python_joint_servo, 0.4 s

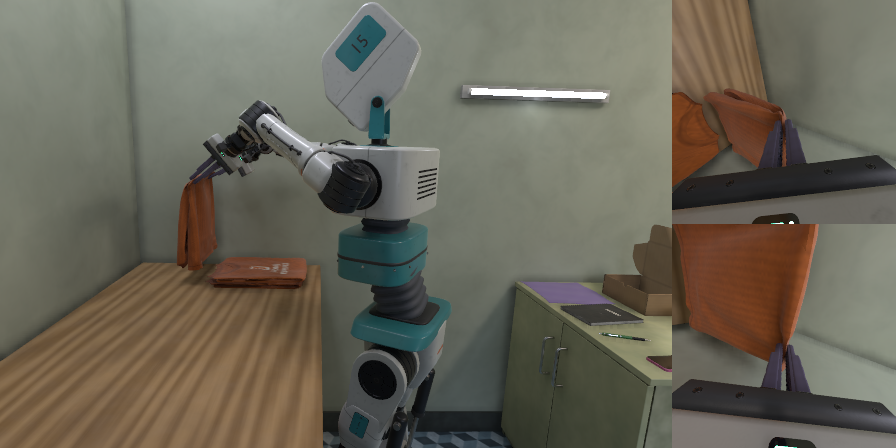R joints 100 24 -95 49 -93 33 -87, 835 -176 379, 84 28 -46, 39 27 88, 7. L joints 119 -9 -124 51 -95 59 0, 735 -4 380, 79 12 -60, 53 35 77, 6. Torso joints 397. Base. Camera -357 1061 518, 45 -87 -19, -89 -46 3
right.servo_j([1.738, 0.426, -1.653, 0.848, -1.617, 0.576, -1.515])
right.gripper.move(0.007)
left.servo_j([2.081, -0.151, -2.159, 0.899, -1.650, 1.037, 0.001])
left.gripper.move(0.006)
torso.move(0.397)
base.move(0.000, 0.000, 0.000)

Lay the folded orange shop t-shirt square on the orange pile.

right.servo_j([1.740, 0.487, -1.687, 0.951, -1.663, 0.586, -1.447])
right.gripper.move(0.005)
left.servo_j([2.080, -0.148, -2.160, 0.967, -1.659, 1.041, 0.078])
left.gripper.move(0.005)
